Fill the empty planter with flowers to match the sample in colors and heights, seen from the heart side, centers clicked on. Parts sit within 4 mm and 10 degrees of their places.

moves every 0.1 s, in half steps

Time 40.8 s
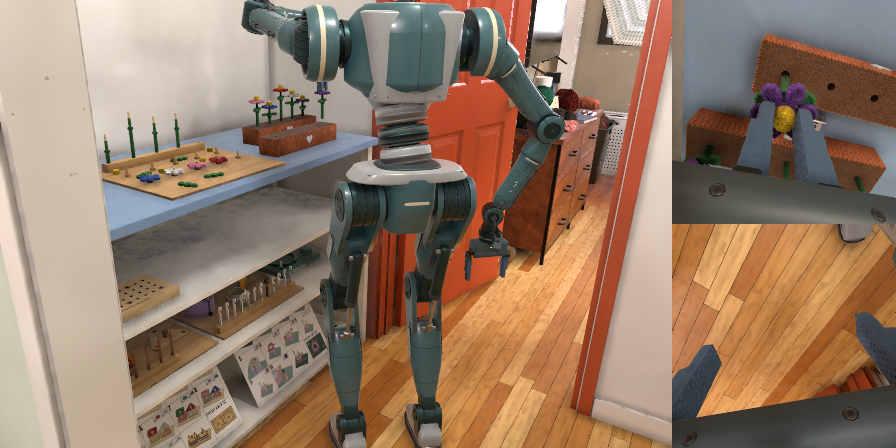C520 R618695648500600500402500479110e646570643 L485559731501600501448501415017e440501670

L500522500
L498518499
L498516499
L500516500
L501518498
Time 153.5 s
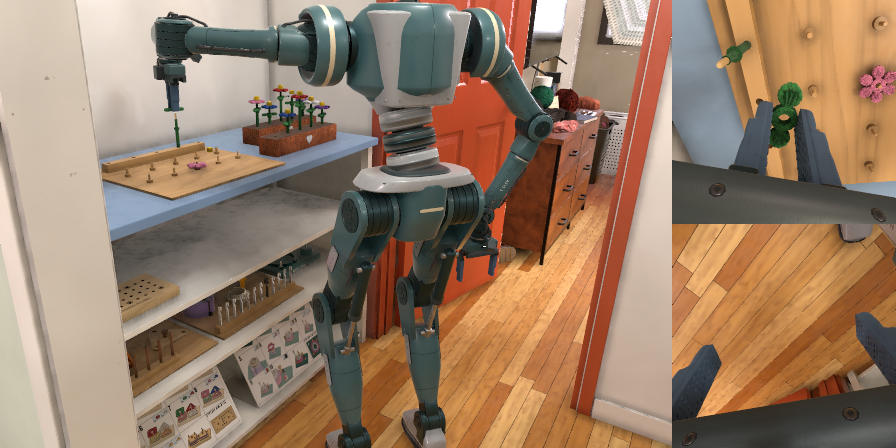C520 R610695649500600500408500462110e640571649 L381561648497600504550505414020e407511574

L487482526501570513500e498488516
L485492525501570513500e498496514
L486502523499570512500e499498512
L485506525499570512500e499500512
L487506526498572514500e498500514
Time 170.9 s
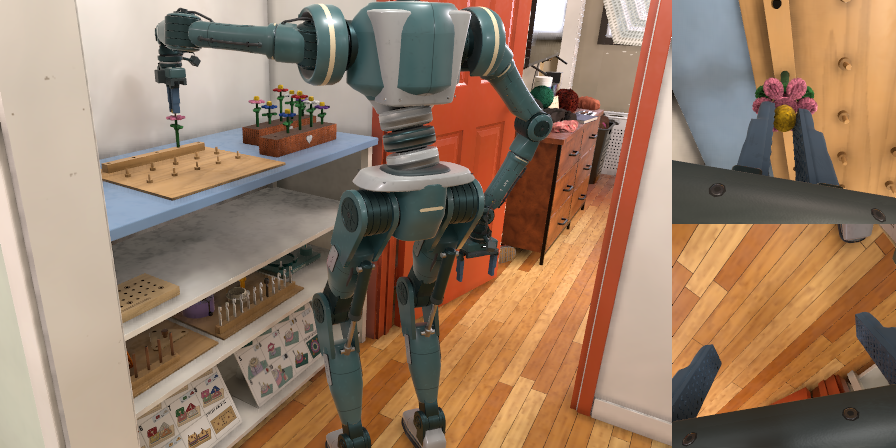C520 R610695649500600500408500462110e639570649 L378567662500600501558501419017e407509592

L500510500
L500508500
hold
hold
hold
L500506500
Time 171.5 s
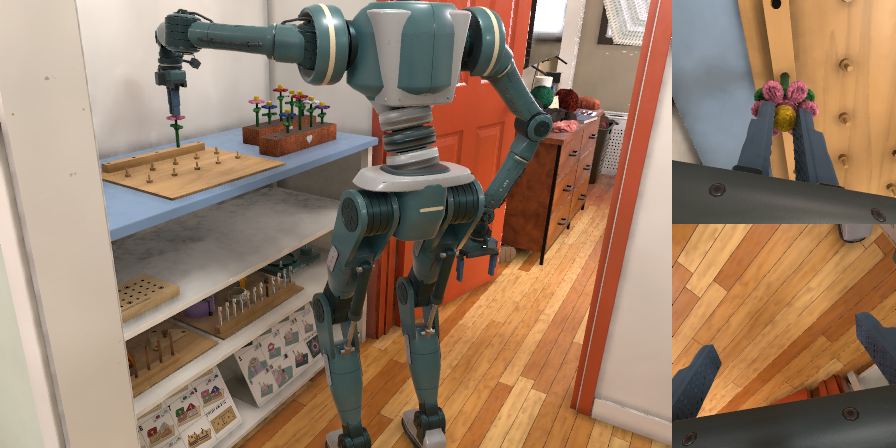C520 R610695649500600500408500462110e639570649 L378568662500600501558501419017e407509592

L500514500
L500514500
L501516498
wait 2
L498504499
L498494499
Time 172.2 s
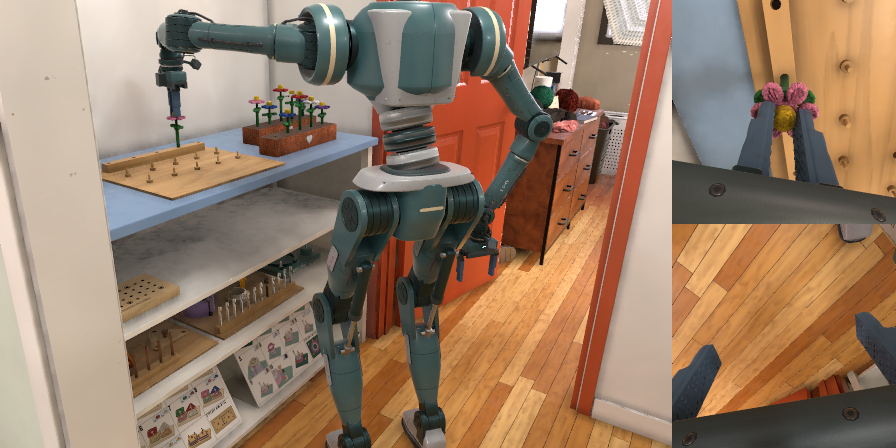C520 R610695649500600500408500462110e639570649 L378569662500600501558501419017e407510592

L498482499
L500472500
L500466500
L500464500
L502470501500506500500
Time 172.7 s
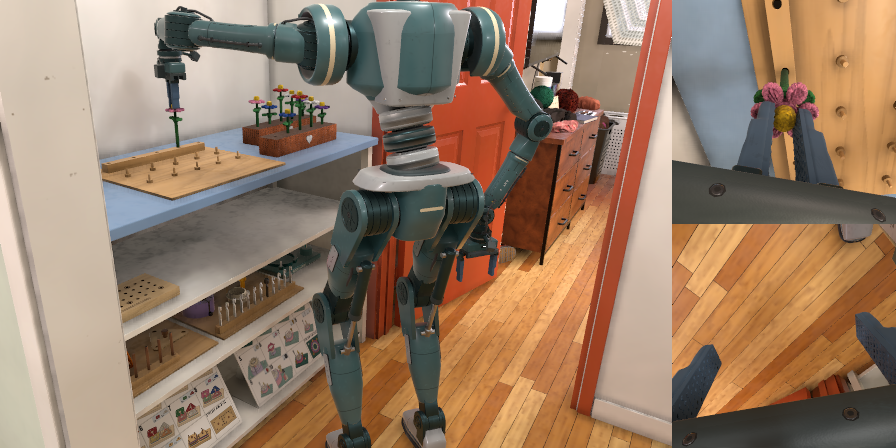C520 R610695649500600500408500462110e639570649 L378562662500600501558501419017e407508592

L506480502498512499500
L523482506498524499500
L548480513500536500500e502486494
L579480521501546498500
L605482525501548498500
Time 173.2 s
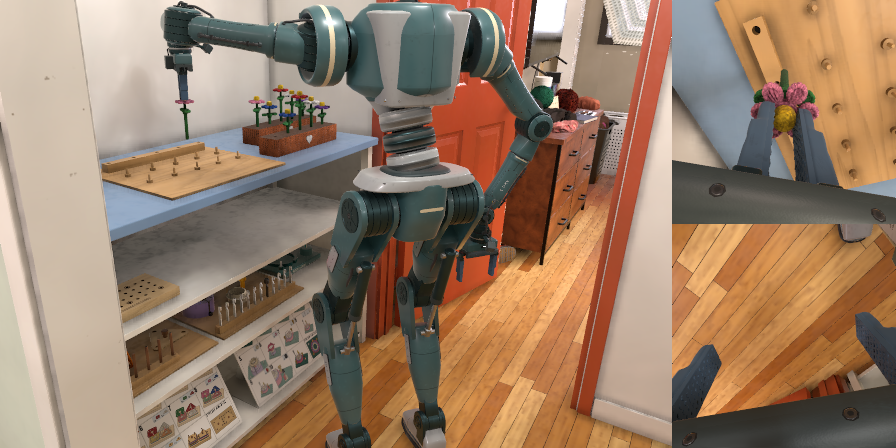C520 R610695649500600500408500462110e640571649 L387557664500600500535500406017e407505591

L617484528501550498500
L617486526501548498500
L617486526499548498500
L619486527498550499500e507482535
L619486529500550500500e510476540
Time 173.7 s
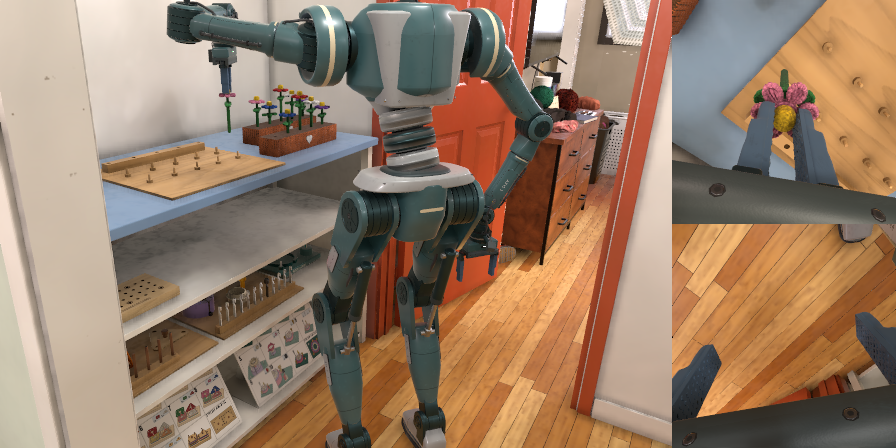C520 R610695649500600500408500462110e640571649 L419553671500600500490500400017e408503596

L617484528501548498500
L611486525501546498500
L602488522501542498500
L578490518501532498500
L554492514501524498500
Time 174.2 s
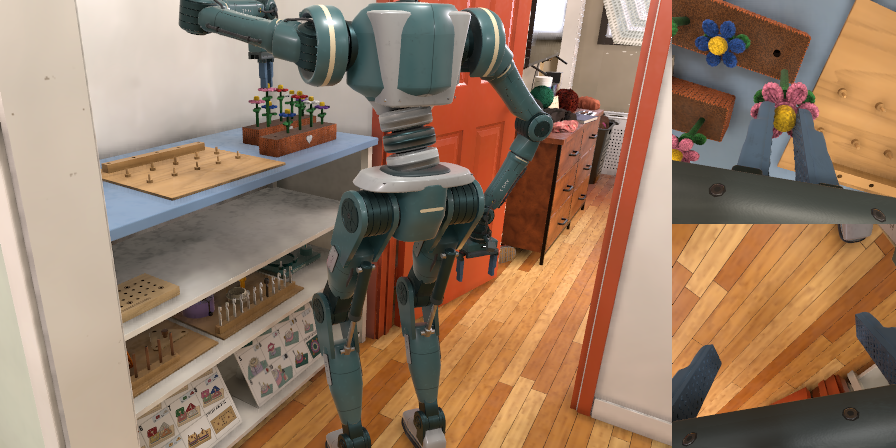C520 R610695649500600500408500462110e640571649 L446549677501600500453500412017e412499609

L527496507
L508500502500504500500
L500500500
hold
L500502500
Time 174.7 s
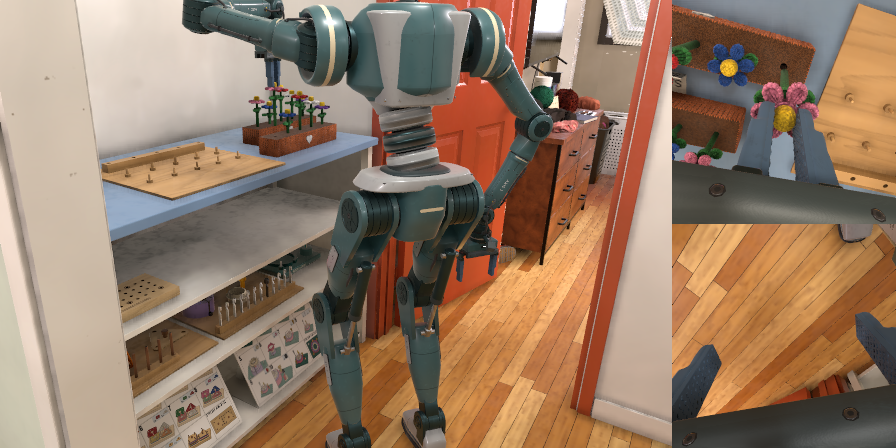C520 R610695649500600500408500462110e640571649 L450549677501600500447500415017e413498611

L500512500
L499526502499500502500
L499530502
L500528500
L500522500
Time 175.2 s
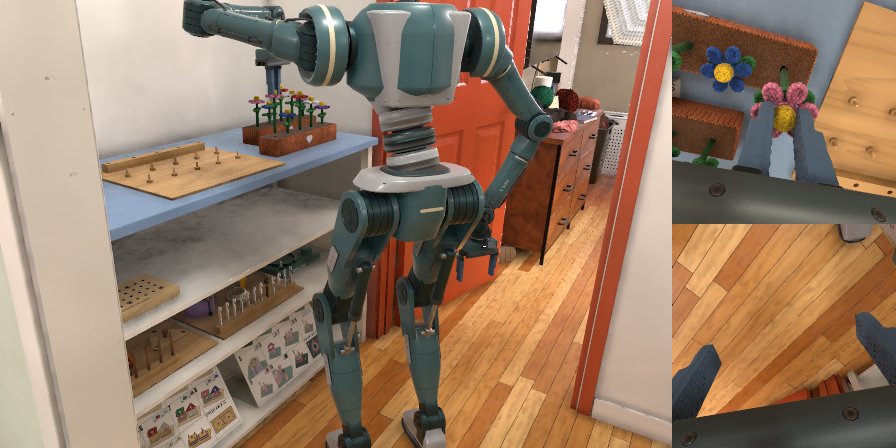C520 R610695649500600500408500462110e640571649 L449555678500600500447500415017e413500612

L500518500
L500516500
L500516500e501500502
L500516500e501498502
L500516500
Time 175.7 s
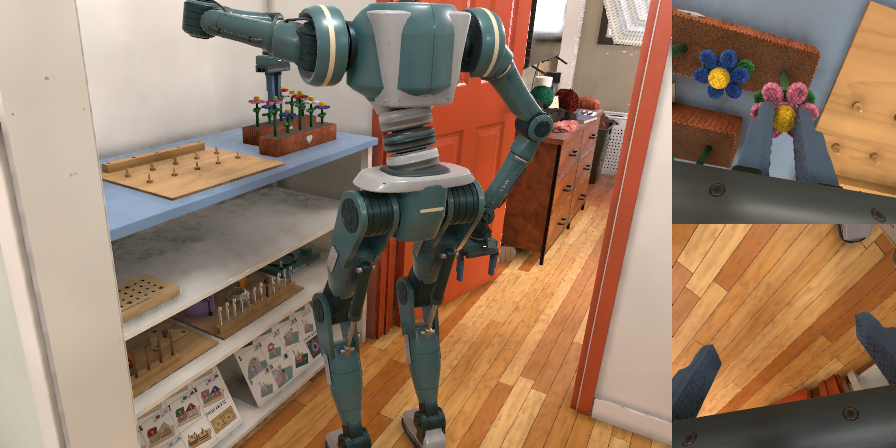C520 R610695649500600500408500462110e640571649 L450559678500600500448500415017e413501612

hold
L500504500
hold
hold
L500512500
L500522500
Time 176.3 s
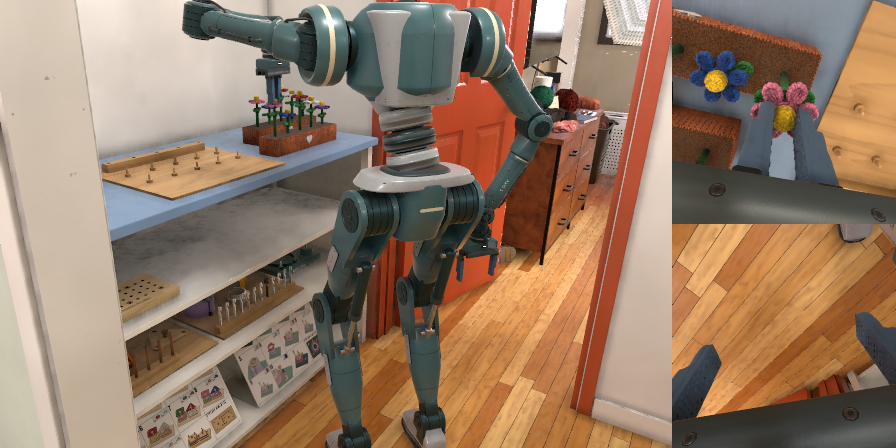C520 R610695649500600500408500462110e639570649 L450562678500600500448500415017e413502612

L501522498
L500514500500500500510
L498508499
hold
hold
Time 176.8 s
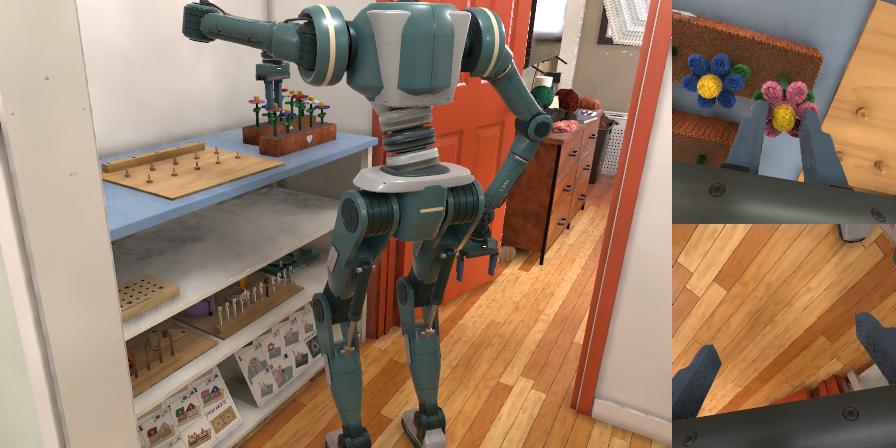C520 R610695649500600500408500462110e639570649 L449565678500600500448500415027e412504612

L502496501
L502484501
L500472500
L500472500500506500500
L504476501500514500540
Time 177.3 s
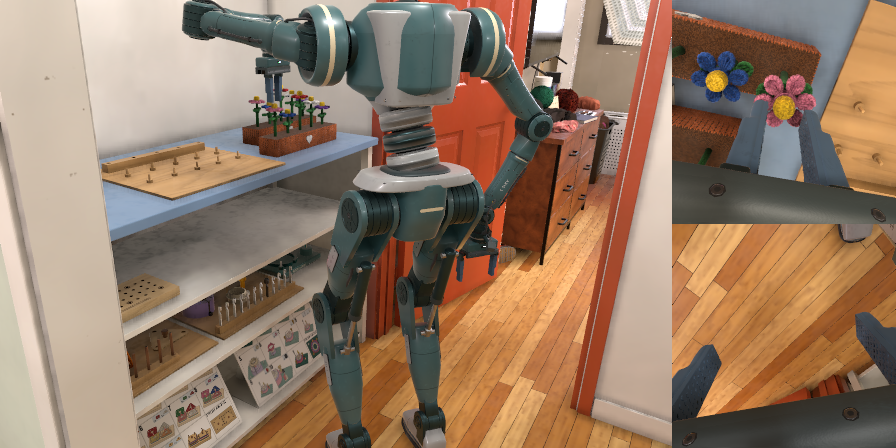C520 R610695649500600500408500462110e639570649 L450560678500600500445500416027e412502612

L518468501498528499540
L535452501500542500540
L553438501500554500540
L565434503500562500540
L567432503500564500540e526464534
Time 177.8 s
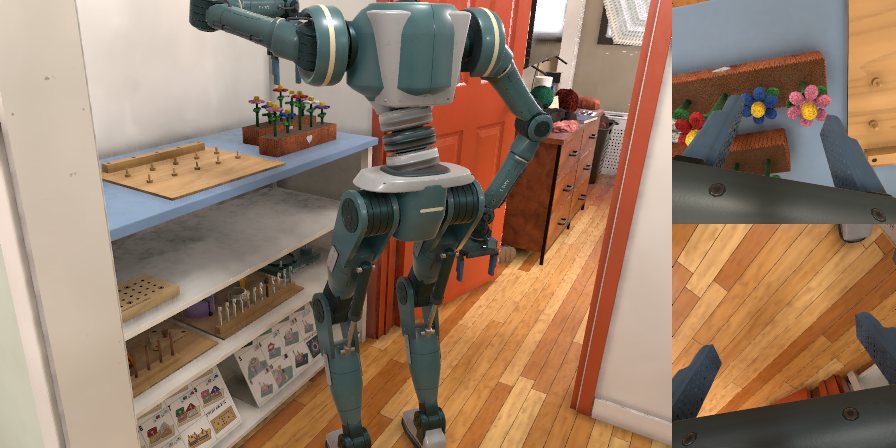C520 R610695649500600500408500462110e639570649 L462545678500600499414500449068e416497617

L562438502500560500536e529464532
L549452500500546500500
L533468500500530500500
L516484500500516500500
hold
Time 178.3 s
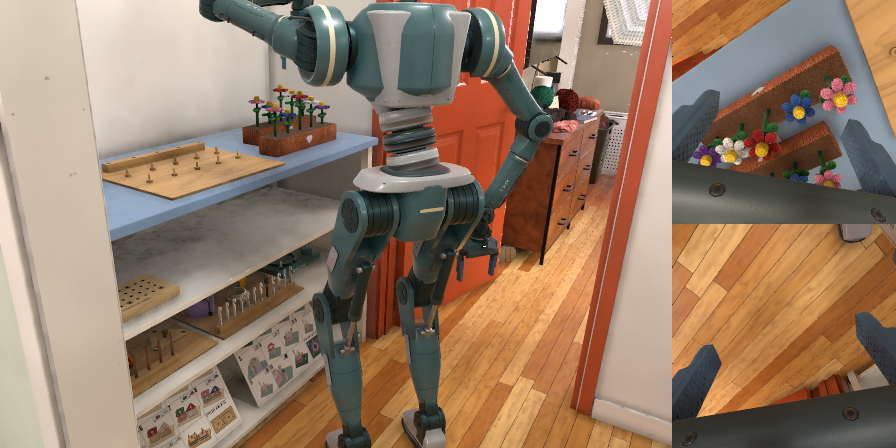C520 R610695649500600500408500462110e640571649 L471536678499600500402499479100e421491623

L500500500
hold
hold
hold
hold
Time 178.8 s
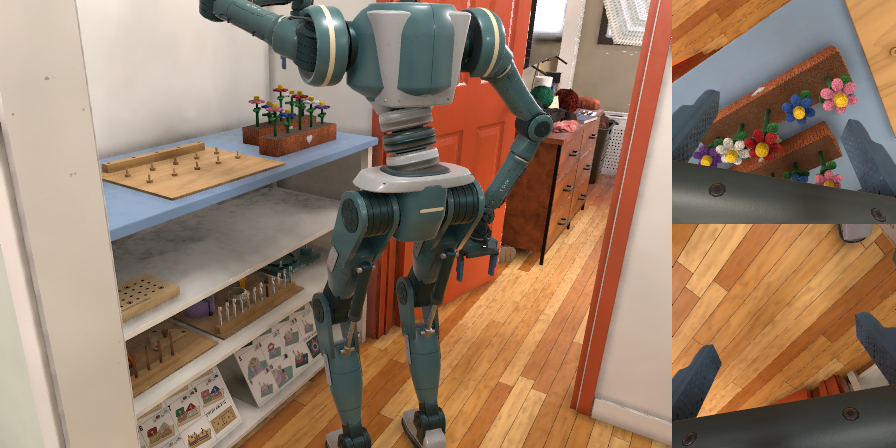C520 R610695649500600500408500462110e640571649 L471536678499600499402499478100e421491623

hold
hold
hold
hold
hold
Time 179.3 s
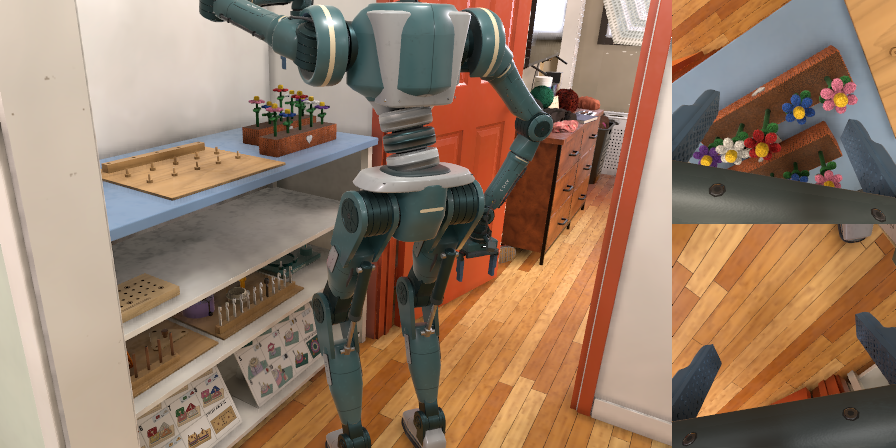C520 R610695649500600500408500462110e640571649 L471536678499600499402499478100e421491623

done
